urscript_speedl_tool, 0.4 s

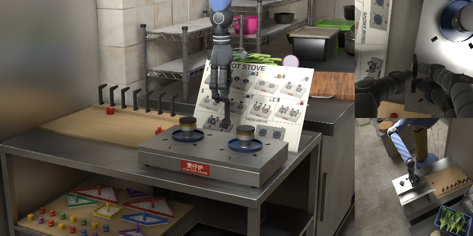R 146 471 1781, 2 100 -2, -39 -1 -92, 3, tips 0 -12 176, 15 14 178, -15 13 178. Base. Camera 1450, -1 29 96, 100 2 0

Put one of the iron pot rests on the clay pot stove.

speedl(in_tool([0.244, 0.125, -0.001, 0.04, -0.09, -1.11]), a=5)
rq_move(255)
set_thumb([0.000, 0.000, 0.000])
set_index([0.000, 0.000, 0.000])
set_middle([0.000, 0.000, 0.000])
set_base([0.000, 0.000, -0.002])
